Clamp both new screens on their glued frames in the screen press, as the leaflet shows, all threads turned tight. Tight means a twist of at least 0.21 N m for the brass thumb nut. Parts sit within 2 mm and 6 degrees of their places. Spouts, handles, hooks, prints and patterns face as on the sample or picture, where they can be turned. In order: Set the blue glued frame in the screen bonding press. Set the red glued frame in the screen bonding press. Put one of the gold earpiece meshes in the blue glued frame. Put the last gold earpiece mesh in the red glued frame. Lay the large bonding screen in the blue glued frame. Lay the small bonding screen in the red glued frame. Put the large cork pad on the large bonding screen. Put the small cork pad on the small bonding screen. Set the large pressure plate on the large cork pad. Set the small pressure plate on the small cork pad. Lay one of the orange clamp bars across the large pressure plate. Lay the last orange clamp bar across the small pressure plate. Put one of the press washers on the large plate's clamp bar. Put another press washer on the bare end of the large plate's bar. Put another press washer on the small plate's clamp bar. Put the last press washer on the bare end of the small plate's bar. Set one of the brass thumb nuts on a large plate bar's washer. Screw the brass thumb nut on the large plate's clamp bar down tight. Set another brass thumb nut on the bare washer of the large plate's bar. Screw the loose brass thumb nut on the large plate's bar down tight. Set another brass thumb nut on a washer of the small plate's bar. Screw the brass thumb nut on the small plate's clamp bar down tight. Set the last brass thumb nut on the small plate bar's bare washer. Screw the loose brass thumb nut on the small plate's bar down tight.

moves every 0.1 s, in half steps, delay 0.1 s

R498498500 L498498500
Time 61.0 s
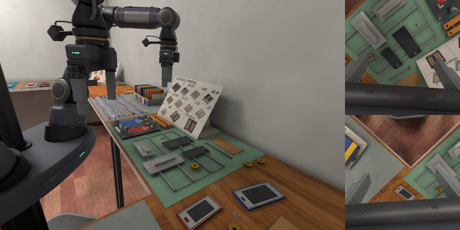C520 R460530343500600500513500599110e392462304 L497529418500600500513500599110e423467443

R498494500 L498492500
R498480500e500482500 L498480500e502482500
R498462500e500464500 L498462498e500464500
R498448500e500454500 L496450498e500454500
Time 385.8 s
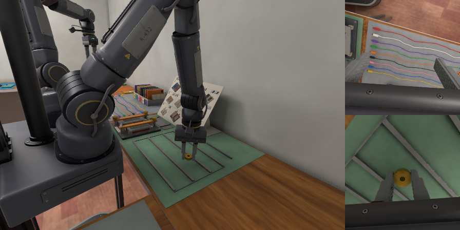C520 R519593384500600500400500504028e503462358 L377513513500600500430500571110e359448437

R428500546500426500500
R432500544500426500500
R434500541500426500500
R438498541500426502500
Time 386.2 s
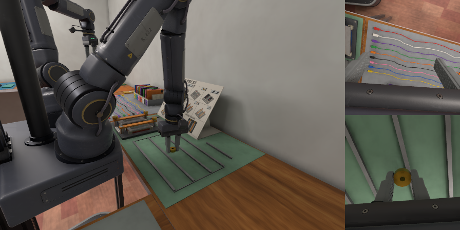C520 R504593394501600499412500452028e499461366 L377513513500600500430500571110e359448437

R442498537500426502500
R442500537500426500500
R444500535502426500500
R444498537500424502500
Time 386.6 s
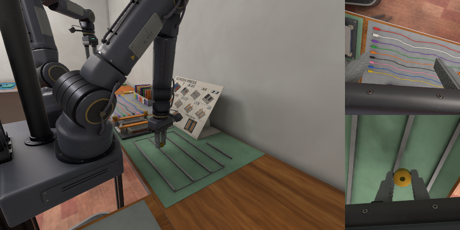C520 R491593403501600499450500413028e497462373 L377513513500600500430500571110e359448437

R444498537500426502500
R446498535500428500500
R444496535502428500500
R444494537502428500500
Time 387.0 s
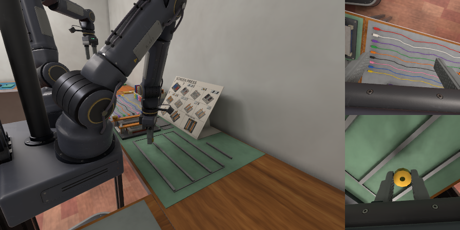C520 R479593412501600499504499400028e496465380 L377513513500600500430500571110e359448437

R442490537500426500500
R442486537500426500500
R440482539500428502500
R436476541500426502500
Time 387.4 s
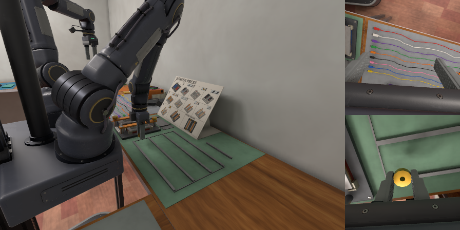C520 R467591420501600500555499416028e494468386 L377513513500600500430500571110e359448437

R432470544500426500500
R428466546500428500500
R426464548500430500500
R432470544500442502500
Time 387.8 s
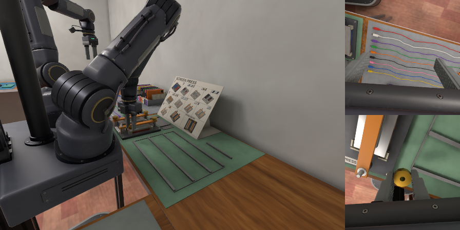C520 R453585430501600500590499457028e492471392 L377513513500600500430500571110e359448437

R442480535502458502500
R459492524502472502500
R477502513500484500500
R490504505
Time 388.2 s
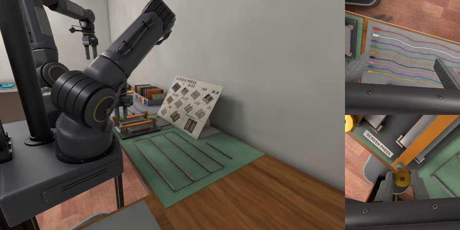C520 R441581438500600500599500489028e488474399 L377513513500600500430500571110e359448437

R496502500
R500500498502500500500
hold
hold
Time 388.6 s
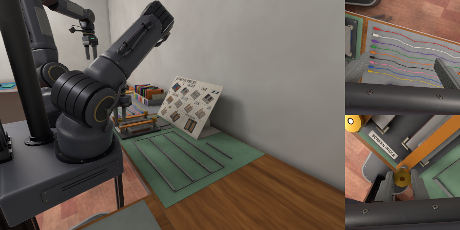C520 R439582439500600500600500492028e488475400 L377513513500600500430500571110e359448437

hold
hold
hold
R502496498
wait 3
R502508496
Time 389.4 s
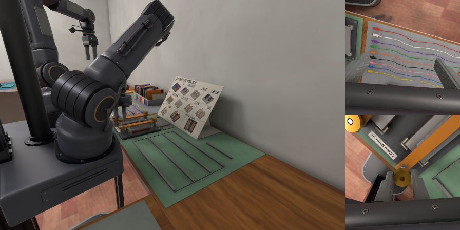C520 R439581439500600500600500492028e488475400 L377513513500600500430500571110e359448437

R504516496
R502520496
R500518498500500502500
R500514498
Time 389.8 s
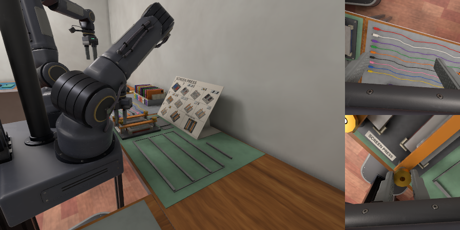C520 R440585439500600500600500492028e488476401 L377513513500600500430500571110e359448437

R502512498
hold
hold
hold
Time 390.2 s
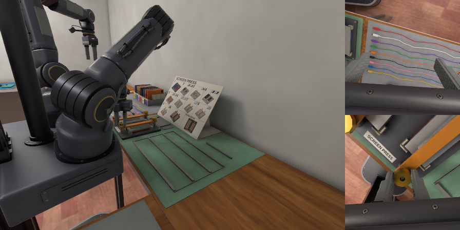C520 R440587439500600500600500492028e488478403 L377513513500600500430500571110e359448437

R500500498500524500500
R500500498500552500500
R500500498500580500500
R500500498500602500500
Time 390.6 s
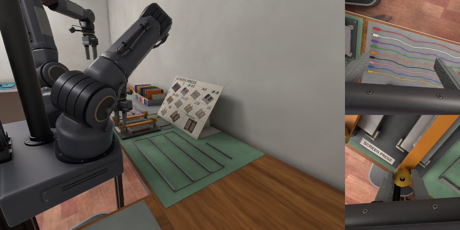C520 R440587439500600500595500468028e486476403 L377513513500600500430500571110e359448437

R500500498500612500500
R502500498500612500500
R502500496500616500500
R502500496500618500500
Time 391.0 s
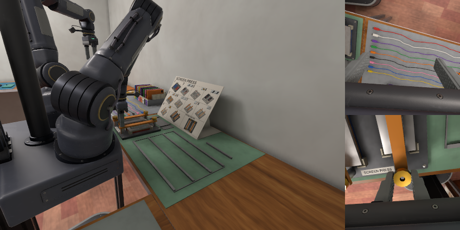C520 R440587439500600500542500409028e479471402 L377513513500600500430500571110e359448437

R502500496498616500500
R502500496498616500500
R502500496500616500500
R502500496500618498500
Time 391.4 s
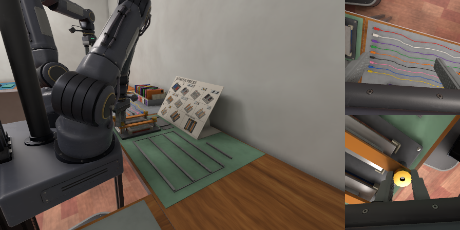C520 R440587439499600500459500409028e470466401 L377513513500600500430500571110e359448437

R502500496498614500500
R502500496500614500500
R500500496500614498500
R500500496498616500500
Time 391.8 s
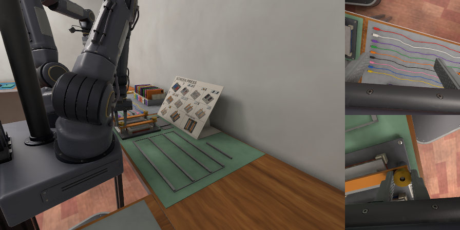C520 R440587439500600501405500470028e459463400 L377513513500600500430500571110e359448437

R500500496498616500500
R500500496500614500500
R500500496500612500500
R500500496500616500500
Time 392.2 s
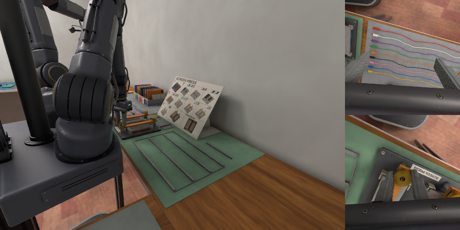C520 R440587439500600500414500552028e449462399 L377513513500600500430500571110e359448437

R500500496500616500500
R500500496500616500500
R500500496500616500500
R500500496500614500500
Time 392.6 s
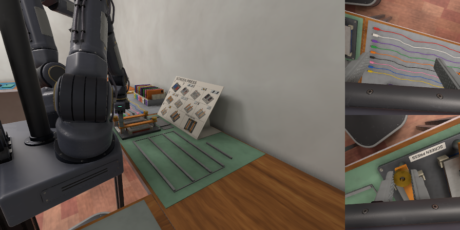C520 R440587439500600500482500598028e438462398 L377513513500600500430500571110e359448437

R500500496500614500500
R500500496500610500500
R500500498500590500500
R500500498500568500511
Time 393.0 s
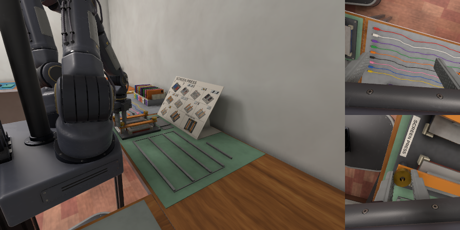C520 R440587439500600500560500580028e427464396 L377513513500600500430500571110e359448437

R500500498500536500500
hold
hold
R500500498500494500500
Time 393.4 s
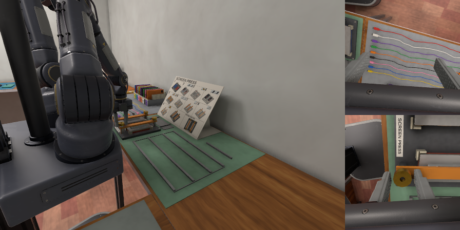C520 R440587439500600500576500565039e423465396 L377513513500600500430500571110e359448437

R500498496500476500500
R500498496500452500500
R500498498500422500500
R500500498500398500500
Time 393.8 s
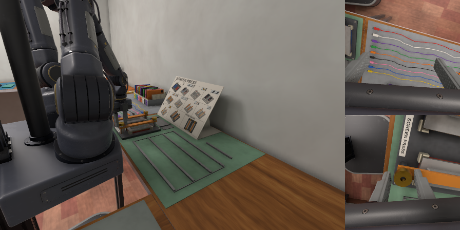C520 R440587439500600500557500582039e425465396 L377513513500600500430500571110e359448437

R500498498500388500500
R500498498500384500500
R500498498500384502500
R500500496500388502500
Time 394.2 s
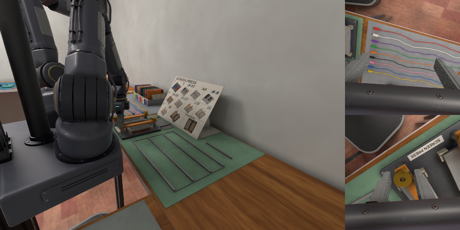C520 R440587439500600500479500598039e435462398 L377513513500600500430500571110e359448437

R502498498500384500500
R500498498500384500500
R500498498500386500500
R500500498500386500500
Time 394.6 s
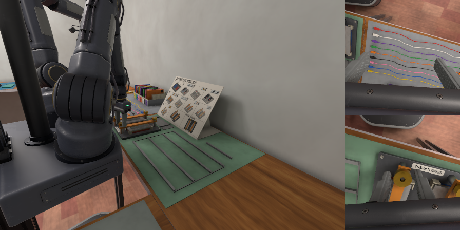C520 R440587439500600500413500549039e446462399 L377513513500600500430500571110e359448437

R500500496500386500500
R500500496500388500500
R500498496500386500500
R500498498500386500500
